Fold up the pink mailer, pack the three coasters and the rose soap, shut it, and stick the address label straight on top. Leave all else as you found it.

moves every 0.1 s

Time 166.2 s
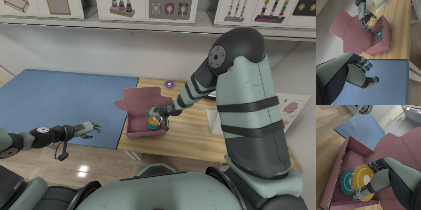C556 R493641321497600501410497543078t513493604i518581605m503585605r490582602e536529299 L418633297499600508430505429030t513482604i518440605m504440606r489439602e403522262 E494555

hold
R500499499
R502499499500500500500
Rt500546499i498473499
Rt500547499
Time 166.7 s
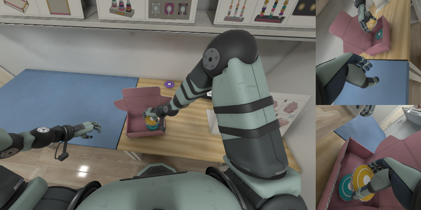C556 R489642321497600501409497541078t513492604i518581605m503584605r489582603e534530299 L418633297499600508430505429030t513482604i518440605m504440606r489439602e403522262 E494555

R501505501i499472499m501485500
R501516505
R501528506t500546499
R501535505
R501535503
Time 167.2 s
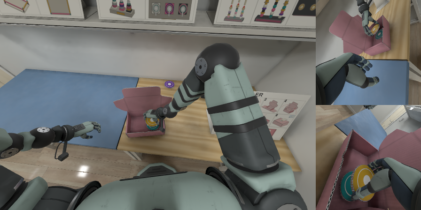C556 R489650323497600501409497541078t513492604i518581605m504584605r489582603e533539305 L418633297499600508430505429030t513482604i518440605m504440606r489439602e403522262 E494555

R501528501
R501520499
R501513498
R501508498
hold
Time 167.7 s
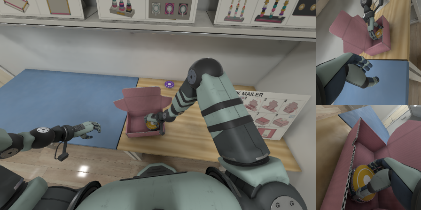C556 R488663323497600501409496541078t513492604i518581605m504584605r489582603e532549309 L418633297499600508430505429030t513482604i518440605m504440606r489439602e403522262 E494555

hold
hold
R501499500
hold
hold
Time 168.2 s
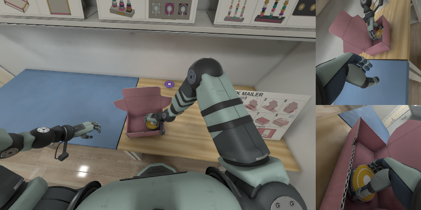C556 R489662323497600501409497541078t513492604i518581605m504584605r489582603e532549309 L418633297499600508430505429030t513482604i518440605m504440606r489439602e403522262 E494555

hold
R501499499500500500500
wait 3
Rt501539501i498476500m501488500r502494500
Rt500516503i499490501m500495500r501498500
Rt500499500i500501500m500501500r500501500
hold
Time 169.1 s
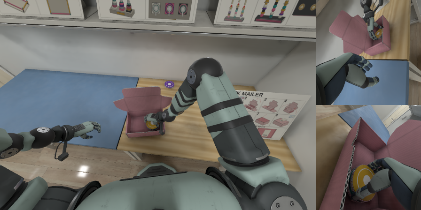C556 R489662323497600501409497541079t513491604i518581605m504585605r490583602e532549309 L418633297499600508430505429030t513482604i518440605m504440606r489439602e403522262 E494555

Ri500501500m500501500r500501500
Rt500501500m500501500r500501500
Rt500499500i500502500m500502500r500502500
Rt500495497i500507498m500506499r500507499
Rt500490495i500512496m500508497r500511497
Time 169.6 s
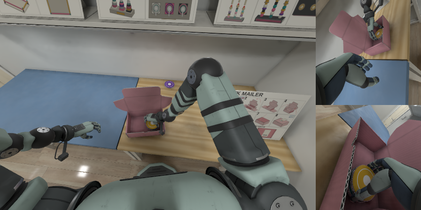C556 R488662323497600501409497541081t513489603i518584605m504587605r490585602e532549309 L418633297499600508430505429030t513482604i518440605m504440606r489439602e403522262 E494555

Rt500493496i500509496m500507497
Rt500498499
Ri499501499r500502499
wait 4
R501500499
hold
R502500500
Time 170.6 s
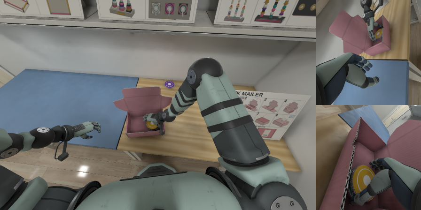C556 R489662323497600501409497541081t513484600i517594601m503595602r489595599e532549309 L418633297499600508430505429030t513482604i518440605m504440606r489439602e403522262 E494555

hold
hold
hold
R501488497
R502475496500500501500
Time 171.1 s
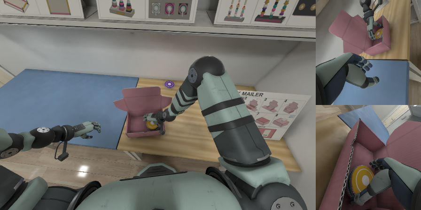C556 R489659323497600501409497541081t513484600i517594601m503595602r489595599e532547308 L418633297499600508430505429030t513482604i518440605m504440606r489439602e403522262 E494555

R502461496
R504454495
R517458493500501500500
R533470493500502500500
R547485495500503500500
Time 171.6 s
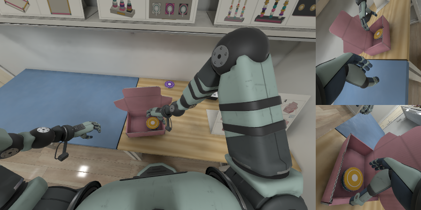C556 R498641321497600502410496543081t513484600i517594601m503595602r489595599e540529301 L418633297499600508430506429030t513482604i518440605m504440606r489439602e404522262 E494555

R554495498500503500500
R556501499500503500500
R556501499500503500500
R556501498500504500500
R556501496500503500500
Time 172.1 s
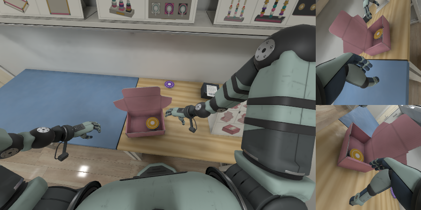C556 R526641320497600502413496549081t513484600i517594601m503595602r489595599e562528300 L418633297499600508430505429030t513482604i518440605m504440606r489439602e403522262 E494555

R556502493500503500500
R556501490500503500500
R555501487500503500500
R554501484500503499500
R553501480499503499500
